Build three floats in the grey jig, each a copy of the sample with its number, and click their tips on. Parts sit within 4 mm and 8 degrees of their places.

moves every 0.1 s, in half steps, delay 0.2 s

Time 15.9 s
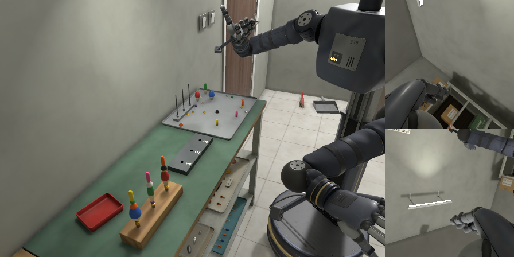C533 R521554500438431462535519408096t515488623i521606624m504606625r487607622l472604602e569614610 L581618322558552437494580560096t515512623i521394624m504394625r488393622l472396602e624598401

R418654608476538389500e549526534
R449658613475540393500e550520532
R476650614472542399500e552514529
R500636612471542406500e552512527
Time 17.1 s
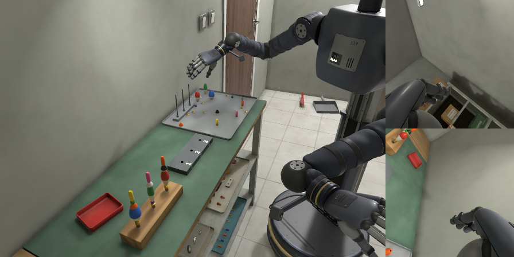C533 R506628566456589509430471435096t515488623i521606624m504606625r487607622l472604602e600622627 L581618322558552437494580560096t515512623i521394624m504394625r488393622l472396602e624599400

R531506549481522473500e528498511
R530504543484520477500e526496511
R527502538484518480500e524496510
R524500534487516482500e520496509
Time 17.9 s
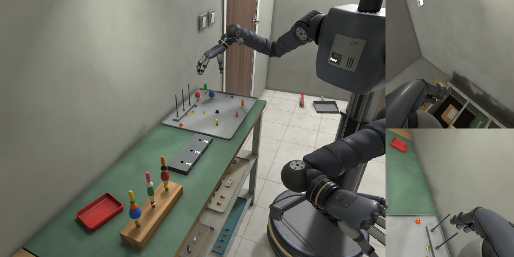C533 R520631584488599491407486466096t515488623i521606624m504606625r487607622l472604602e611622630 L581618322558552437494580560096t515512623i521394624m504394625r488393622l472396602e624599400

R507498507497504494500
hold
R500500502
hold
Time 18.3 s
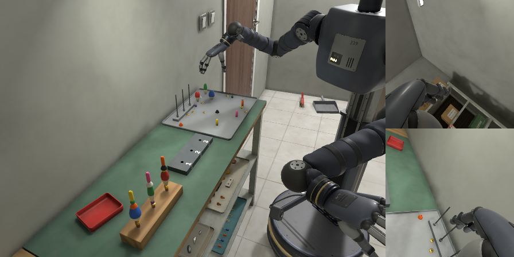C533 R522631586493599488405489470096t515488623i521606624m504606625r487607622l472604602e612621631 L581618322558552437494580560096t515512623i521394624m504394625r488393622l472396602e624599400

R500500500
hold
Rm500498500
Ri498500500m500481499r500489501l500498501
Ri496500500m500456485r500458494l502476507
Ri495500500m502446462r502437467l506446496
Rm502461457r503451448l507440468
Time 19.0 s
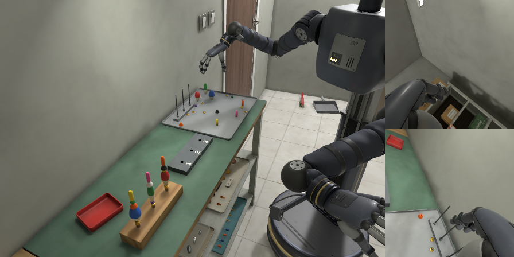C533 R522631586493599489405489470096t515488623i520606624m504592625r487598622l472602604e612621631 L581618322558552437494580560096t515512623i521394624m504394625r488393622l472396602e624599400

Ri498500500m502484471l505464455
Rl501490466
Rm500499494
Rt500501500i500499500m500500495r500501495l500501495
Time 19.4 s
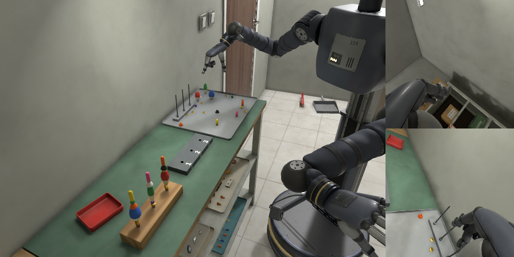C533 R522631586493599489405489470071t515488623i515605624m506544580r490539572l479538569e612621631 L581618322558552437494580560096t515512623i521394624m504394625r488393622l472396602e624599400

R496502503t500509501i500491501l501501497 L496502509502504502500
R487506506t500514501i500488501 L490506522505510505500
R483506509t500514499i500485495l500500499 L486512535508518511500
R482506511t500512493i500486489 L480516548513526514500
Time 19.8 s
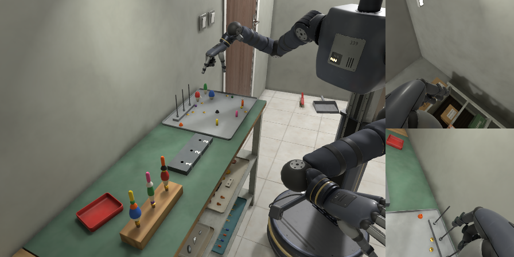C533 R521631587493599489405489470062t515494624i515599625m506544574r490540566l479539560e612621631 L580619323556553436494579561096t515512623i521394624m504394625r488393622l472396602e627599398

R478508514t500513485i500487484 L478516557515528516500
R472512515t501510485i501489488 L476516559515530516500
R465514519t501511489i501490494 L476518557515530516500
R461514521t501511496i501491499 L475518555517530517500
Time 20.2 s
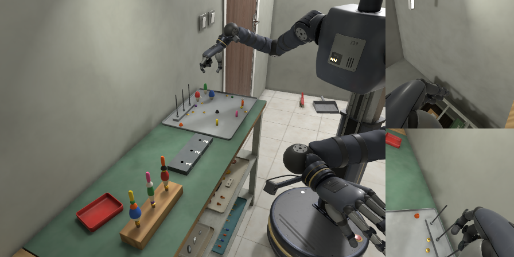C533 R517633589493599489405490470033t516513613i516579611m506544574r490540566l479539560e609620631 L575622334537564433499573569096t515512623i521394624m504394625r488393622l472396602e639603392

R463516521t501510499i501490500 L475518555517530517500e534506486
R463516521t501509500i501495500 L477518553515530516500
R462516523i501496500 L477518553515530516500
R461516521t500498499i501496499 L477520553517530515500
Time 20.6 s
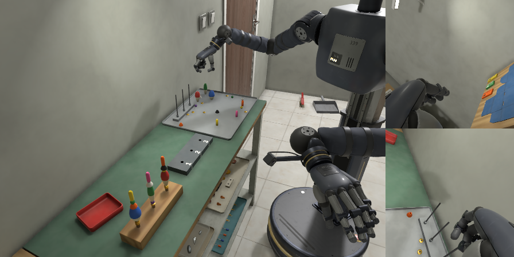C533 R508637594493599488405490470015t517525607i517566608m506544574r490540566l479539560e604618631 L568627347512575435508564576096t515512623i521394624m504394625r488393622l472396602e646605389

R463516521t500502497i502489495m500500498r500500498l500501498 L477518551517530517500
R463518521t500501500i500499500m500500501r499500500l501500500 L477518551515530518500
R465520519t500503501m500500501r500500501l500500501 L477520553515530516500e528506495
R468522516t500501501r500500501l500500501 L475520553515532516500e528504495
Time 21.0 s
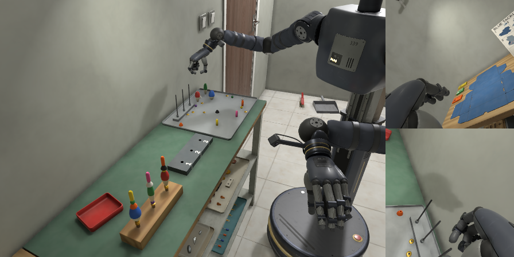C533 R499640599493599489405490470007t517529605i519558605m506543573r490540565l478539559e599615631 L562631359488583445519556581096t515512623i521394624m504394625r488393622l472396602e653608388

R470524516500500502500i499502501 L475520553517532515500e528506495
R472524513 L475522553519530515500e524508498
R479522510 L473522554519530513500e520508498
R489520504 L471522556519532513500e516506499
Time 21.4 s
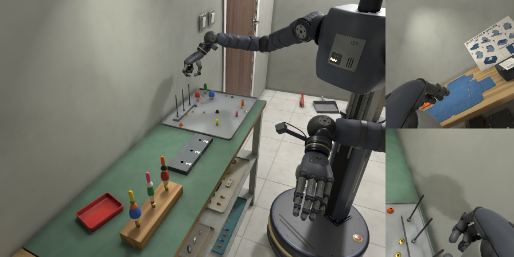C533 R492646602493599488405490470008t517531606i518563608m506543574r490540566l478539560e595614630 L556636372467586461532549581096t515512623i521394624m504394625r488393622l472396602e659609387

R494518499 L471522556520532511500
R494518499 L471522556520530509500
R496514501 L471522554521530506500
L471522554523530504500
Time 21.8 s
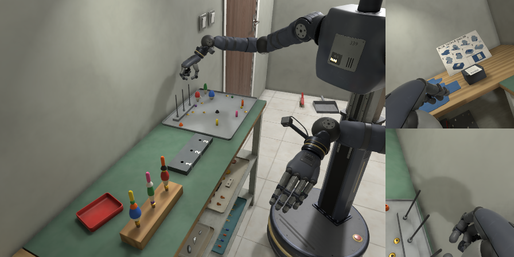C533 R490650603492599489405489470008t517531606i518563608m506543574r490540566l478539560e593615629 L549641385453586484547541578096t515512623i521394624m504394625r488393622l472396602e661611388

L471520552523530504500
L470520550523532502500e492494499
L472522550522532500500e486490499
L472522550522530500500e480492502
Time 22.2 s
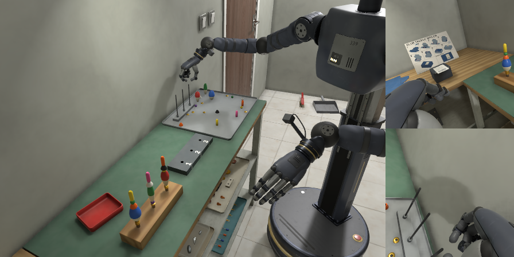C533 R489651603492599489405489470008t517531606i518563608m506543574r490540566l478539560e593615629 L542646398449586510564529571096t515512623i521394624m504394625r488393622l472396602e660611388

L470522550522530500500
L470520548522530500500
L470520548520530500500
L472518546520528500500
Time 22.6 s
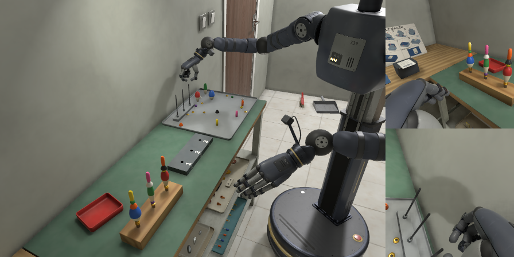C533 R489651603492599489405489470008t517531606i518563608m506543574r490540566l478539560e593615629 L536651411455582536579518558096t515512623i521394624m504394625r488393622l472396602e654610389

L475518541520526500500
L476516535516524501500e459492511
L476516535516522501500e468528526
L473518543518524501500e467560545
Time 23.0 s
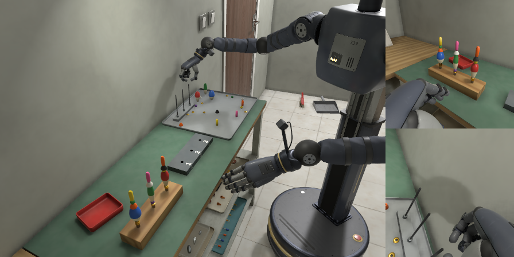C533 R489651603492599489405489470008t517531606i518563608m506543574r490540566l478539560e593615629 L530655421465574557590510542096t515512623i521394624m504394625r488393622l472396602e645606390

L470522548520528500500e458566558
L469524552522530500500e443556569
L467524555522530500500
L472520550518526501500
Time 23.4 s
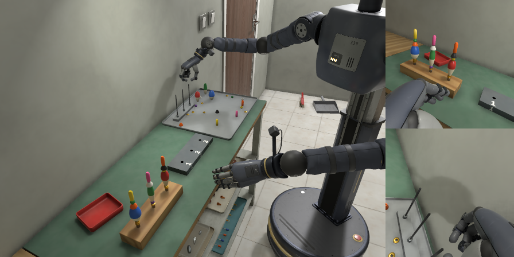C533 R489651603492599489405489470008t517531606i518563608m506543574r490540566l478539560e593615629 L524659432478564573597505525096t515512623i521394624m504394625r487393622l472396602e635619403

L480516538513518502500
L489508520506510501500
L497504507
hold
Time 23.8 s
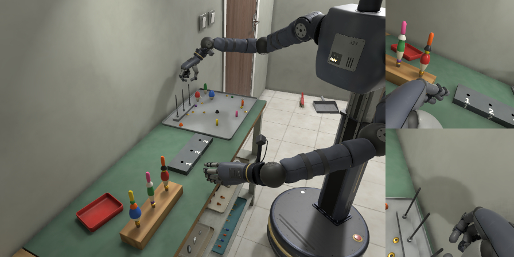C533 R489651603492599489405489470008t517531606i518563608m506543574r490540566l478539560e593615629 L519663442491554584600504508096t515512623i521394624m504394625r488393622l472396602e623621415

hold
R500502500
R497512496
R495524495
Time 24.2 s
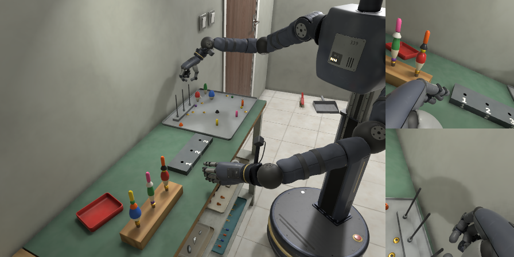C533 R489651603492599489405489470008t517531606i518563608m506543574r490540566l478539560e593615629 L519663442492554584600504507096t515512623i521394624m504394625r488393622l472396602e623621416

R497532494
R497532494
R497524496
R500516498
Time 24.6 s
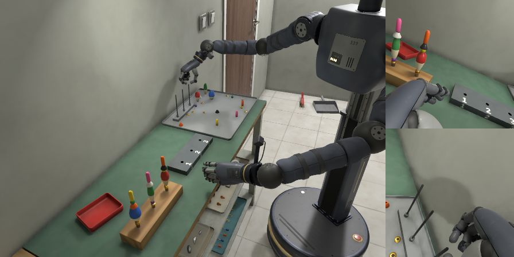C533 R488657602492599489405489470008t517531606i518563608m506543574r490540566l478539560e593618627 L519663442492554584600504507096t515512623i521394624m504394625r488393622l472396602e623621416

hold
hold
hold
Rt500505500i501495500
